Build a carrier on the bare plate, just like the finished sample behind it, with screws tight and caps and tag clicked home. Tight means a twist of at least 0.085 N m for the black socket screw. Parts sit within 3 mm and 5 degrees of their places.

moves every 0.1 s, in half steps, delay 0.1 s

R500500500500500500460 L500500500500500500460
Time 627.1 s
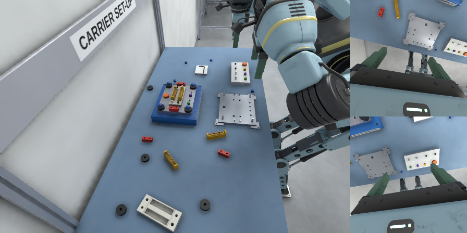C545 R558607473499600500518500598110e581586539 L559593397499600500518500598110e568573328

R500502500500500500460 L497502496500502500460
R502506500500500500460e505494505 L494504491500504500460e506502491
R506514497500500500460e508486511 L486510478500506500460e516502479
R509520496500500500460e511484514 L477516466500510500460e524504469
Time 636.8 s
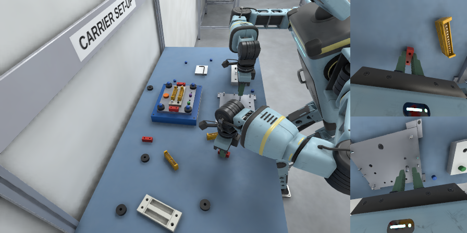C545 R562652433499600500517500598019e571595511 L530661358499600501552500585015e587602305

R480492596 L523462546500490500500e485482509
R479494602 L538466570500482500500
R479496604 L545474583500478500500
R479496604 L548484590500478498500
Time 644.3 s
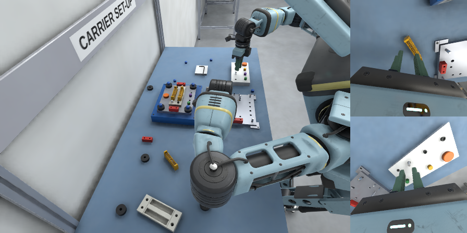C545 R569649480499600501557499582019e642595507 L526653376500600501560499580030e509599300

hold
hold
R498502502 L488500500500498500500
R497504505 L470500502500494500500
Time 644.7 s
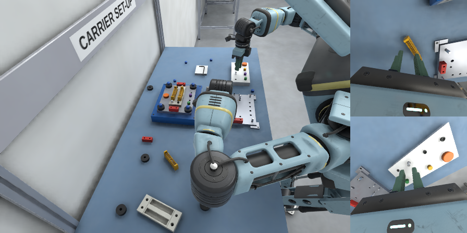C545 R569649480499600501557499582019e642595507 L526653376500600501560499580030e509599300

R493506505 L444500503500488500500
R493506505 L421502503500484500500
R495506505 L407502504500482500500
R497504505 L405500504500482500500
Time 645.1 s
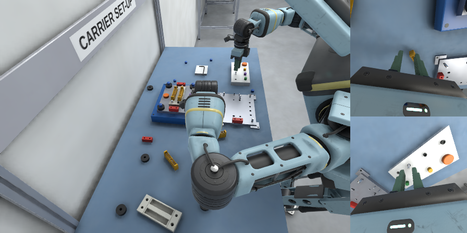C545 R568650481499600501557499582019e641595507 L512653377501600501552499585030e510600299

L405500506500482502500
L405502506500482502500e495494517
L405502504500480502500
L403502505500480502500
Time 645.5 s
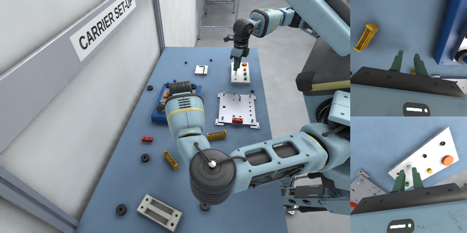C545 R568650482499600501557499582019e641595507 L491653378500600501540499592030e509600302

L403502505500482502500
L403502507500482502500
L405502506500480502500
R500500500498500500500 L407502506500482502500
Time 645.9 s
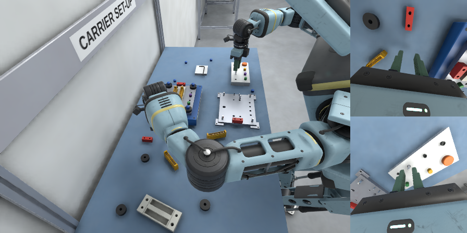C545 R568650482499600501557499582019e641595507 L470654379500600501526499597030e507600309

L422502505500484502500e494494552
L440502504498488502500
L462500503498494502500
L480498504500496502500
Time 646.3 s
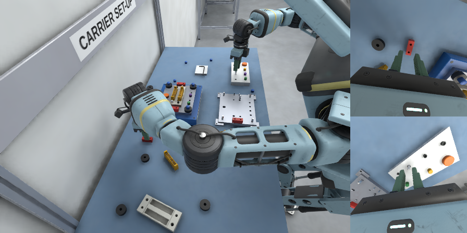C545 R568650482499600500557500582019e641596507 L455654380500600501515499599030e506600320

L492500502
hold
hold
hold
R500512500
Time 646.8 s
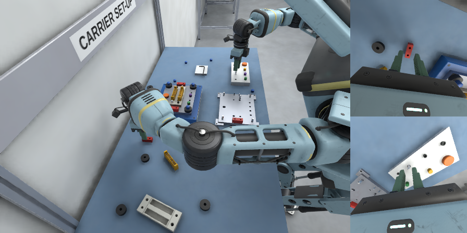C545 R568650482499600501557500582019e641596507 L453654381499600501514499599030e506600323

R500522502
R500528502
R500524500
R500518500
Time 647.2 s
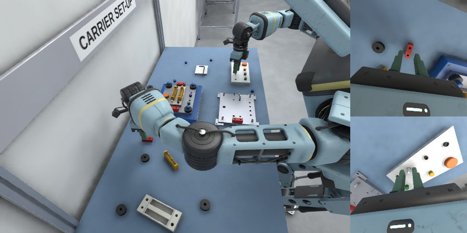C545 R568655482499600500557500582019e641597507 L453654381499600501514499599030e506600323

R500510500
R500504500
hold
hold
R500500500500500500480
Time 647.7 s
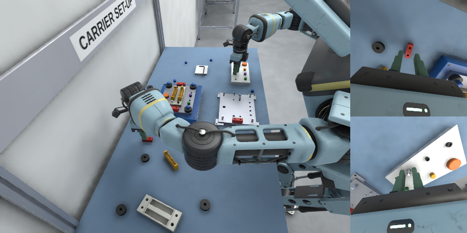C545 R568657482499600500557500582019e641599507 L453654381499600501514499599030e506600323

hold
hold
hold
R500498500
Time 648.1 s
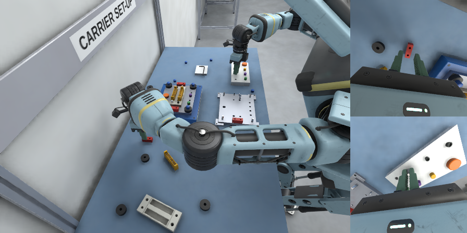C545 R568657482499600500557500582006e641599507 L453654381499600501514499599030e506600323

R500490500
R500480500
R500472500
R500470498
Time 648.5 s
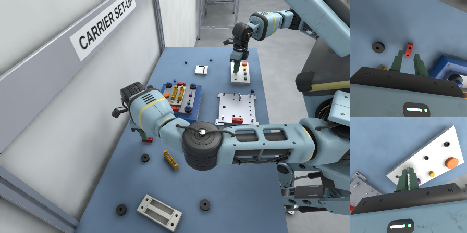C545 R568654482499600500557500582006e641598507 L453654381499600501514499599030e506600323

R497474486
R494480469
R487488441
R480494416e448488482
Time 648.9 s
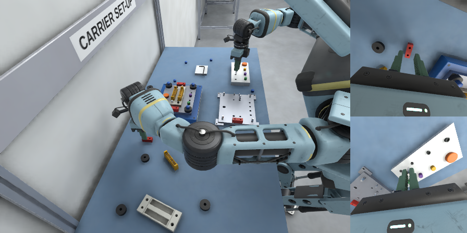C545 R567649477499600501557500582006e640596507 L453654381499600501514499599030e506600323

R477498403
R477500401
R476500399500500500500
R476500397
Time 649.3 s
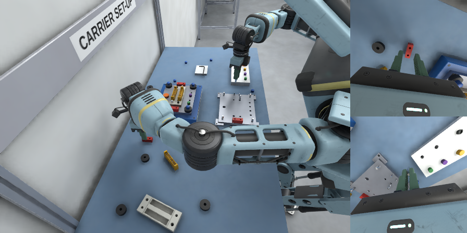C545 R562649456499600501557500582006e627594502 L453654381499600501514499599030e506600323

R476502399
R476504399e429494449
R476506399
R478508398
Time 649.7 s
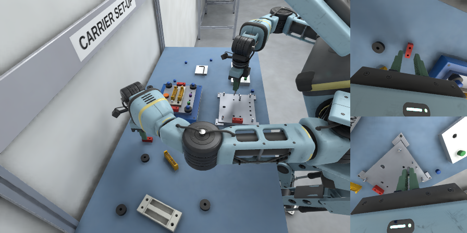C545 R556649434499600501558500582006e611594492 L453654381499600501514499599030e506600323

R478510398
R477512403
R480514416
R485516436
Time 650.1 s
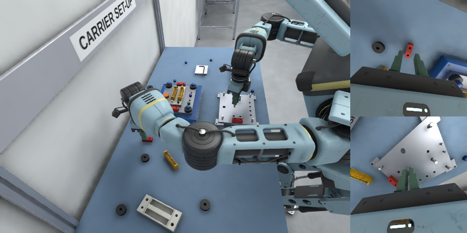C545 R552651413499600501557500582006e597594478 L453654381499600501514499599030e506600323

R490510461
R496506480
R498502492
hold
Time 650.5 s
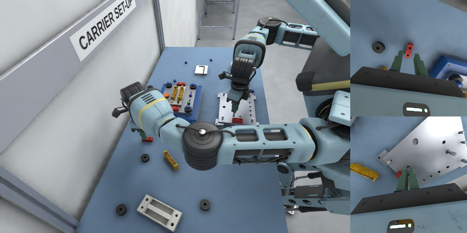C545 R550654405499600501557500582006e592596471 L453654381499600501514499599030e506600323

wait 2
R500502500
R500506500
R500508500
R500510500
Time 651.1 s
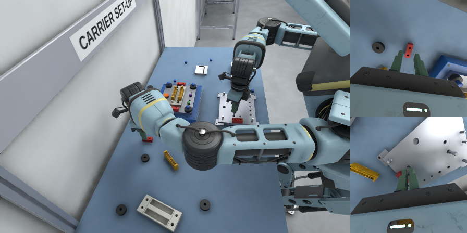C545 R550654405499600501557500582006e592596470 L453654381499600501514499599030e506600323

R500512500
R500512500
R500512500
R500510500
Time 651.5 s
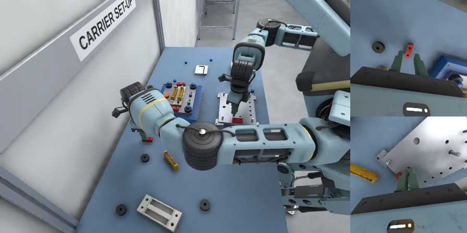C545 R550656405499600500557500582006e591598470 L453654381499600501514499599030e506600323

R500506500
hold
hold
R500500500
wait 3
R500500500500500500519
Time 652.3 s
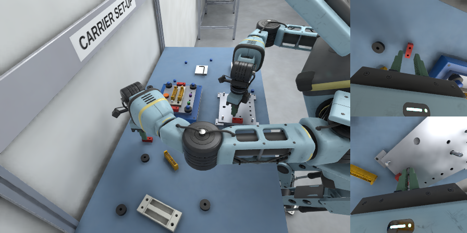C545 R550657405499600501557500582006e591598470 L453654381499600501514499599030e506600323

hold
hold
hold
L500502500
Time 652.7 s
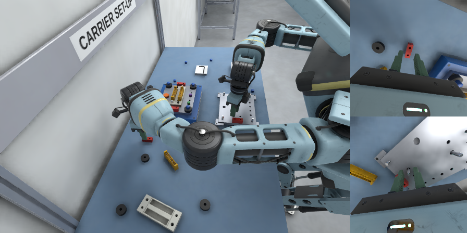C545 R550657405499600501557500582025e591598470 L453654381499600501514499599030e506600323

R500498500 L500508500
R500496500 L500518500500502500500
R500490500 L500526500
R500484500 L500528502
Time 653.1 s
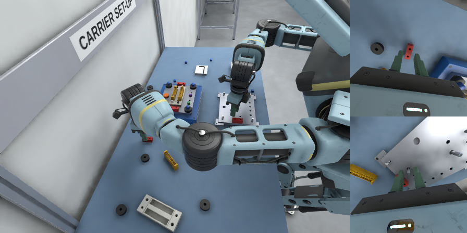C545 R550657405499600501557500582025e591598470 L453656381499600501515499599030e506601323

R500482500 L500526502
R500482502 L500522500
R500486500 L500514500
R500490500 L500508500
